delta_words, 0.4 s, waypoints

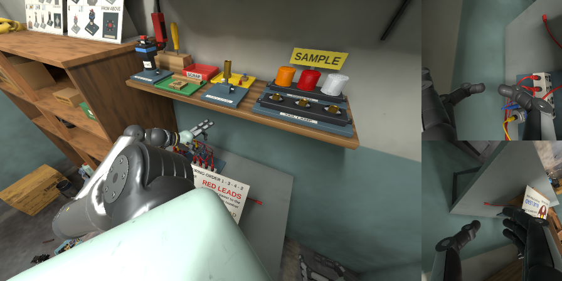R 323 618 85, -28 67 69, -95 -8 -30, 40, tips 0 -30 145, 23 28 147, 0 28 147, -23 28 147. L -24 508 527, 82 46 35, -28 85 -46, 20, tips 0 20 129, 23 -103 129, 0 -19 131, -23 -103 129. Base. Head 61 43. Camera 810, 0 68 73, 100 0 0

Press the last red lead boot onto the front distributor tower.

R right 0 tipaway 0 close 1t500500500i500500500m500500500r500500500 L right 134 down 50 near 24 tipaway 9 cw 23 tipleft 7 close 1t500501500i500500500m500499500r500501501 B500500500 E499500
